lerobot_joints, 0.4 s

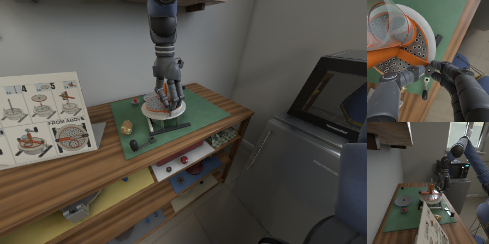R joints 144 26 -114 120 -67 42 -32, 582 -48 142, 0 1 -100, -82 -57 -1, 13, tips 0 -18 175, 15 15 176, -15 19 177. Torso joints 398. Base. Camera 140 -21 388, 78 -15 -61, -20 -98 0
{"j1.pos": 143.8, "j2.pos": 25.7, "j3.pos": -113.8, "j4.pos": 119.6, "j5.pos": -66.7, "j6.pos": 41.8, "j7.pos": -32.4, "grip.pos": 8, "thumb_x.pos": 0.0, "thumb_y.pos": -18.0, "thumb_z.pos": 175.2, "index_x.pos": 15.2, "index_y.pos": 14.8, "index_z.pos": 176.1, "middle_x.pos": -15.2, "middle_y.pos": 19.3, "middle_z.pos": 177.4, "t1.pos": 398.0, "forward.pos": 0.0, "left.pos": 0.0, "turn_left.pos": 0.0}

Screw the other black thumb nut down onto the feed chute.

{"j1.pos": 143.0, "j2.pos": 26.3, "j3.pos": -112.7, "j4.pos": 119.7, "j5.pos": -67.9, "j6.pos": 41.5, "j7.pos": 5.3, "grip.pos": 0, "thumb_x.pos": 0.0, "thumb_y.pos": 1.4, "thumb_z.pos": 166.3, "index_x.pos": 15.2, "index_y.pos": 4.0, "index_z.pos": 172.1, "middle_x.pos": -15.2, "middle_y.pos": 1.4, "middle_z.pos": 170.3, "t1.pos": 398.4, "forward.pos": 0.0, "left.pos": 0.0, "turn_left.pos": 0.0}
